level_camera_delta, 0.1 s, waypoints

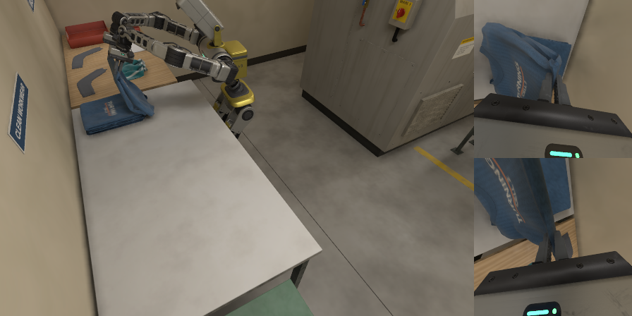R -712 670 1458, -45 86 -23, -77 -50 -39, 8. L -624 670 1283, -44 87 -23, -77 -50 -39, 7. Base. Camera 973, -1 71 70, 100 1 0

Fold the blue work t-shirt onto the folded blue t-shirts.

R483514491499500503499 L483515491499500504498 B500500500
